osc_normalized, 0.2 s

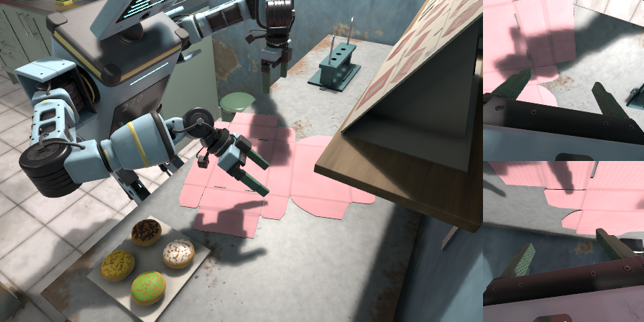R 682 -149 107, 73 22 -65, -45 86 -23, 110. L 529 203 163, 0 0 -100, 0 100 0, 110. Camera 940 -627 657, -41 61 -67, 85 53 -3

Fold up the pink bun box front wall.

[-0.070, -0.139, -0.060, 0.077, 0.228, -0.249, -1.00, 0.000, 0.000, 0.000, 0.000, 0.000, 0.000, -1.00]
